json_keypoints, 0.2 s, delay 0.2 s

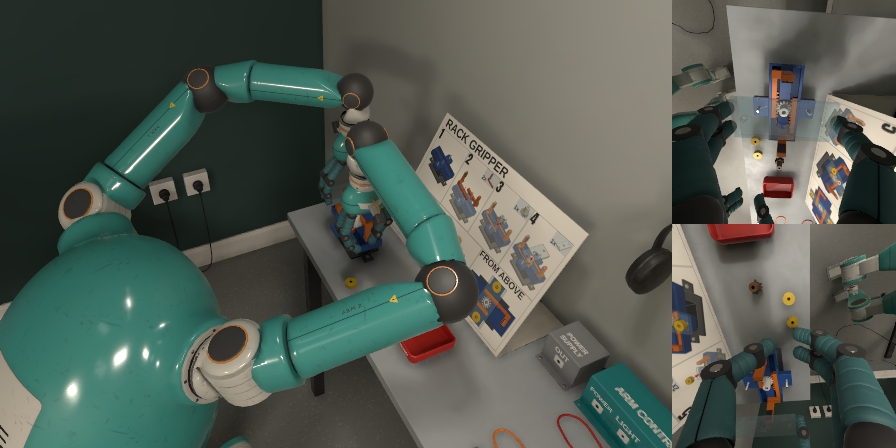R 468 -139 146, 0 0 -100, -93 38 0, 19, tips 0 -18 145, 12 18 147, -12 17 146. L 568 -9 146, 0 0 -100, 95 -32 0, 107, tips 0 62 146, 12 -62 147, -12 -62 147. Base. Camera -137 -699 946, 51 53 -68, 72 -69 0
{"right": {"points": [468.0, -139.3, 265.7, 486.3, -146.4, 145.7, 450.5, -131.8, 145.6], "thumb": [0.0, -18.3, 145.2], "index": [11.5, 17.5, 146.5], "middle": [-11.5, 17.5, 146.1]}, "left": {"points": [568.6, -9.3, 266.3, 628.3, -29.7, 146.0, 508.1, 11.4, 146.5], "thumb": [0.0, 62.0, 146.2], "index": [11.5, -62.0, 146.7], "middle": [-11.5, -62.3, 146.6]}, "base": [0.0, 0.0, 0.000]}

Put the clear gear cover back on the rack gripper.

{"right": {"points": [445.7, -164.8, 199.4, 463.4, -171.6, 79.3, 426.8, -158.7, 79.5], "thumb": [0.0, -18.1, 145.2], "index": [11.5, 17.6, 146.5], "middle": [-11.5, 17.6, 146.1]}, "left": {"points": [562.0, -27.3, 218.7, 614.3, -45.5, 98.4, 508.2, -9.3, 99.0], "thumb": [0.0, 47.8, 147.9], "index": [11.5, -52.1, 148.0], "middle": [-11.5, -52.4, 147.9]}, "base": [-0.3, -0.1, 0.000]}
